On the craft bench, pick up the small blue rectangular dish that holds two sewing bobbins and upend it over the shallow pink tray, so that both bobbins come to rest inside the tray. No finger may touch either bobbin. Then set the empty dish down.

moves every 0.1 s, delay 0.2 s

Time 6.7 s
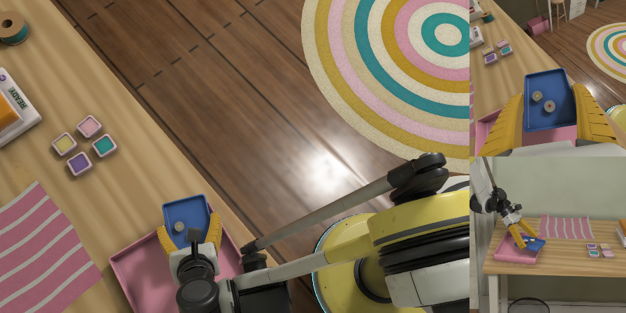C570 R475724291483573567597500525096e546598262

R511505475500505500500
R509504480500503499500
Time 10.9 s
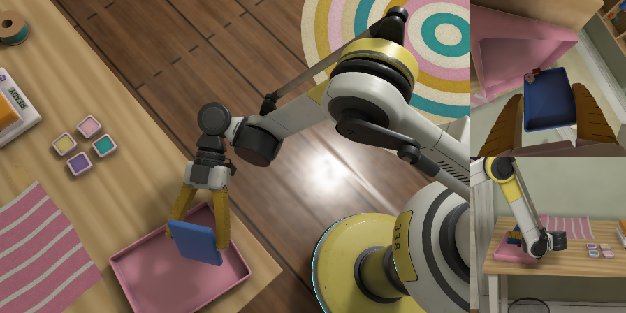C570 R479715282482525405592470475096e543619318

R502504503489503505500
R502503502490502504500
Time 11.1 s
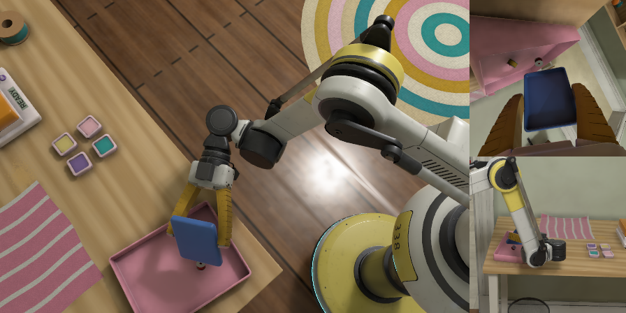C570 R480716283478510403592471476096e541630321

R501502501494501502500
hold
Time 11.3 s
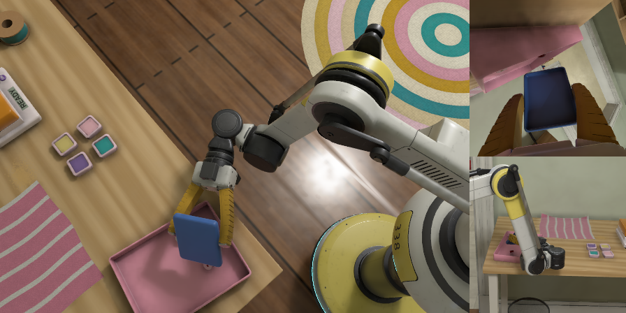C570 R480717284476502403593472476096e541635323

hold
hold
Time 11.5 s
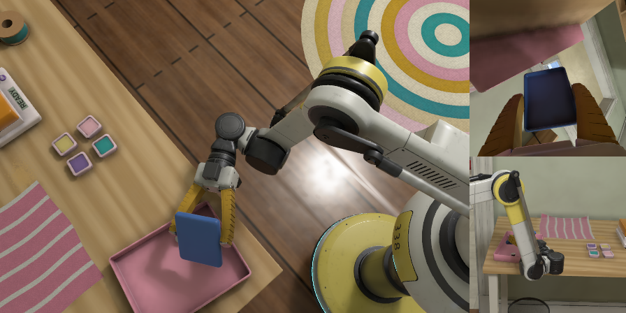C570 R480717284475498403593472477096e540636323

R500499500505499501500
R500498500510497502500
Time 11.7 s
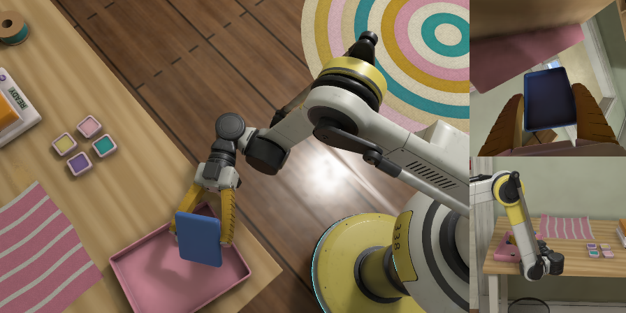C570 R480718284475498403593472477096e540636323

R500496500513496502500
R499495500515496503500
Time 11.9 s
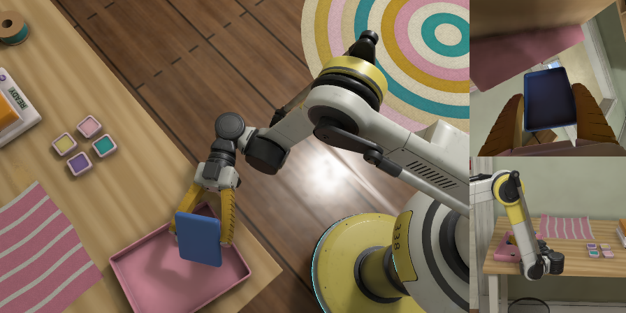C570 R480717284476502403594474476096e541632322

R499495501517495503500
R500494501518495503500
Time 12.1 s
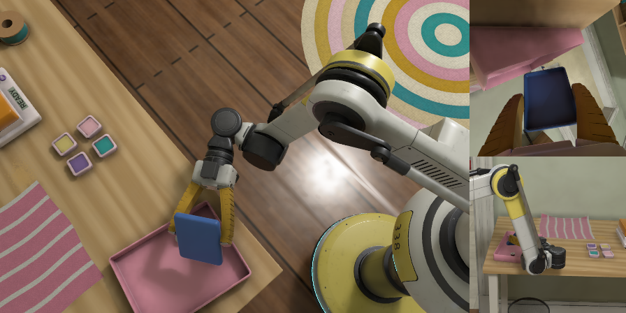C570 R480716284479512403595478477096e542626321

R499494502518495503500
R498494503518495503500
